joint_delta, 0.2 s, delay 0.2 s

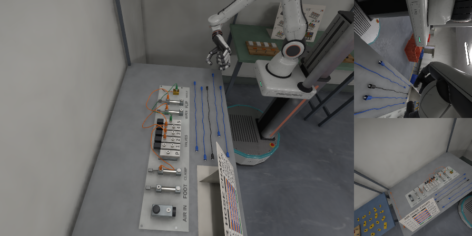R joints 22 27 112 -102 -105 -3, 501 46 179, 41 69 -59, -88 48 -5, 27, tips 23 33 154, 24 100 157, 9 61 105, -14 57 94, -31 56 85. Torso joints 558. Base. Camera 741 1010 903, -2 -60 -80, -100 -5 6

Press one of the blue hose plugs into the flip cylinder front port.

R456509450456485573500t500500500i500499500m500500499r500501499l500500499
